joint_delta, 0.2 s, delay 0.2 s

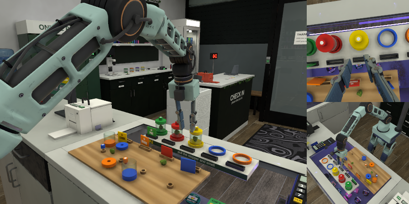R joints 8 46 25 67 -21 58 8, 704 65 128, 22 3 -97, 16 -99 1, 33. Torso joints 431. Base. Camera 53 -353 420, 72 65 -25, 67 -74 -1

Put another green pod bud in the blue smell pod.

R519445517650512501455503
